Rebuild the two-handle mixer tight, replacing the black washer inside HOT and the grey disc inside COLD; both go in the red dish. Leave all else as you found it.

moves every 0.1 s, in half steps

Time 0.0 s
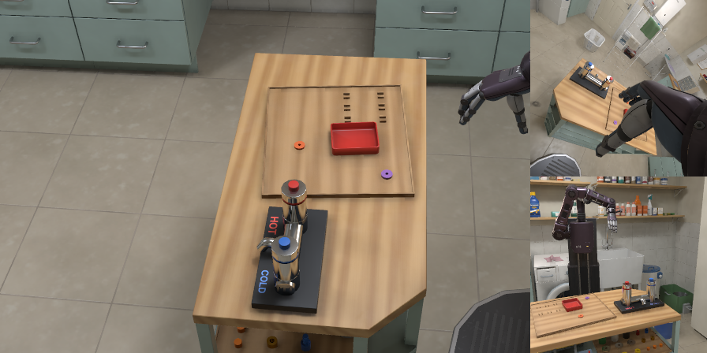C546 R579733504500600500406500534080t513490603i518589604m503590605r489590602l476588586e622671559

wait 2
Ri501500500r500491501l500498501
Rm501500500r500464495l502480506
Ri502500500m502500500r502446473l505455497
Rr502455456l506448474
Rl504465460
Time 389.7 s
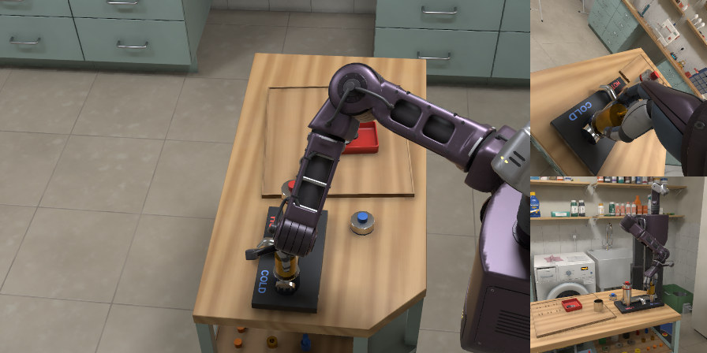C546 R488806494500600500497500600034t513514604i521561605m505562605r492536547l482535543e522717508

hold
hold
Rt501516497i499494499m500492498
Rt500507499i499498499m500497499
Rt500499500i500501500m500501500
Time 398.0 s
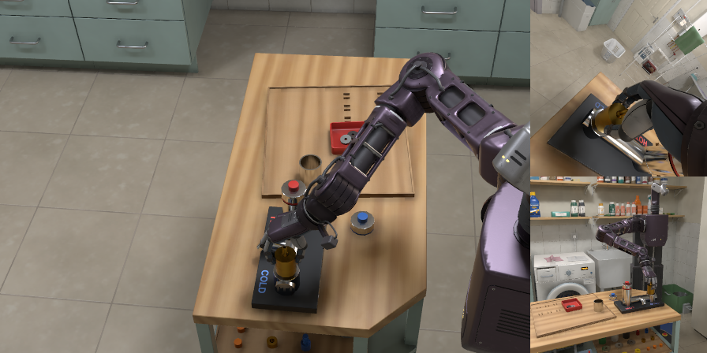C546 R488805494500600500402500518033t514516605i521562605m504562605r491535548l482534543e556734534

R500498498500550500500
R500498498502550500500e466506484
R500498498502550500500
R500498498500550500500e461500481
R500498500500552500500e457494477
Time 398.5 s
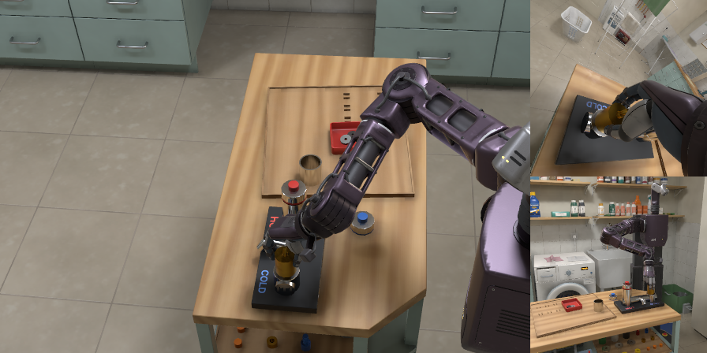C546 R488805494500600500418500557033t513516604i521562605m504562605r491535548l482534543e549737530

R500498498500550500500e444468471
R500498498500542500500e444454469
R500498500500530500500e457452475
R500498502500524500500e467466478
R502498502502522500500e471472479
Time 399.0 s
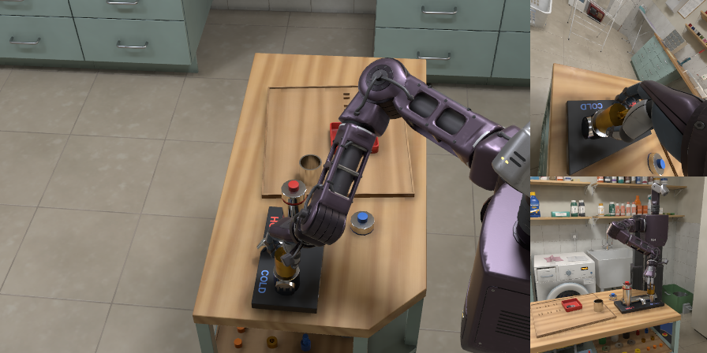C546 R488805494499600500438500579033t509516604i522561605m505562605r491535548l482534543e537728524

R502498502502516498500
R502498502500512498500t510538485i495481494r500501499l500501500e487488492
R502498500500508500500
R502498500500508500500
R502498500500508500500t512538484r500501500
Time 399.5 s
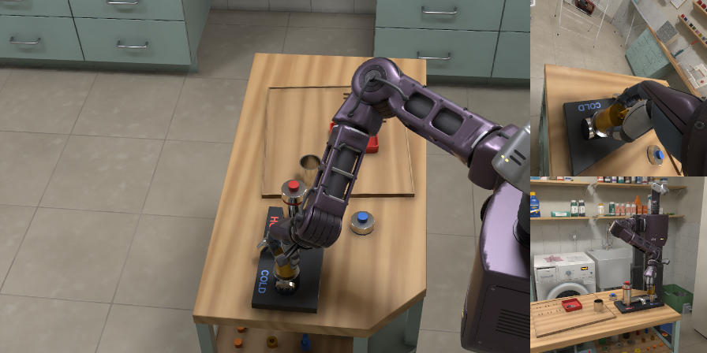C546 R488805494500600500445500583033t509516604i520561605m505562605r491535547l482535543e534726522

R502498502500508500500
R502498500500508500500
R502498500500508498500
R502498500500508498500e489480489
R502498500500508500500e489482489
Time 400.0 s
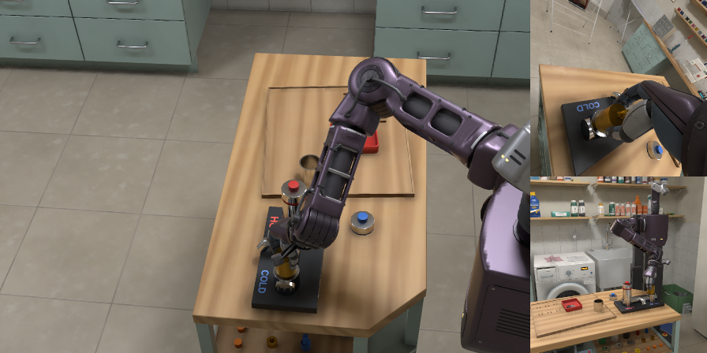C546 R488805494500600500450500586033t510515604i520561605m505562605r492536547l482535543e532724520

R502498500500508500500e491486491
R502498500500508500500t512539484e493494493
R502498500500508500500e493494493
R502498500502508500500
R502498500502508500500
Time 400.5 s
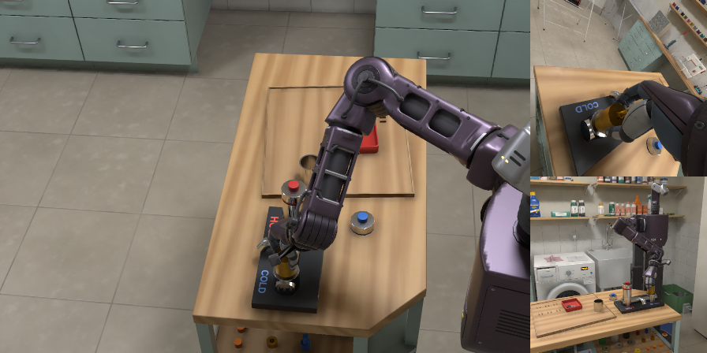C546 R488805494500600500454499589033t510515604i520561605m505562605r492536547l482535543e530722518

R502498500500508500500
R500498500500508500500e493494493
R500496500500508500500t513539484e493488493
R500496500500512500500e491490489
R500498500500516500500e491494489
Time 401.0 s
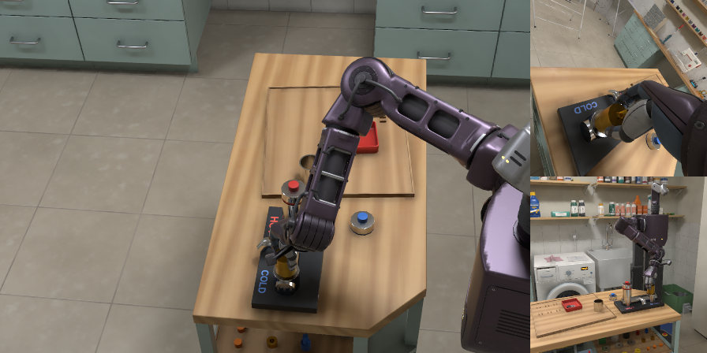C546 R488805494500600500460500592033t511515604i519561605m505561605r492536547l482535543e529721517

R500498500500520500500e486490484
R500498500500522500500
R500500498500500500500
hold
Rt516539483
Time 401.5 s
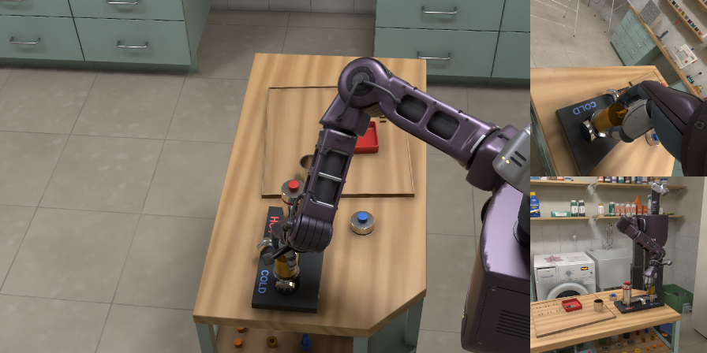C546 R488805494499600500464499593033t510515604i519561605m505561605r492536547l482535543e527720515

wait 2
Rt514538485i498481494m500484494
Rt508519496i499491498m500492498
Rt500499500i500501500m499500500
Rt500498500i499503500m499502500
Rt501496500i499505500m500504500
Rt502489499i500512500m500512500r500500501l500500501
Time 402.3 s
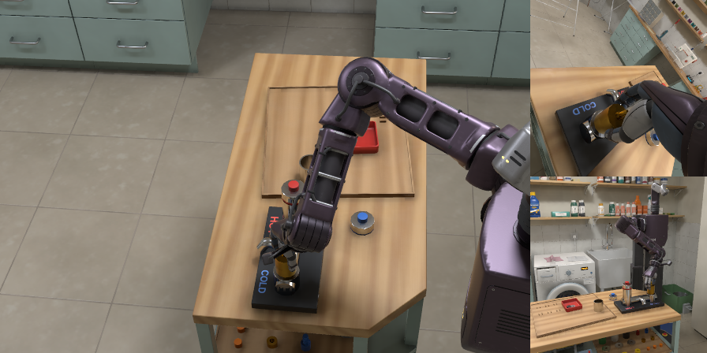C546 R488805494499600500464499593039t510511605i519564605m505563605r492536547l482535543e527720515

Rt503480498i500519500m500520500r500497503l501498503
Rt502485499i501514500m500515500r500498505l500498504
Rt501494500r500499503l500499502
Rr500500502l500500501
Rt500503501r500500502l500500501
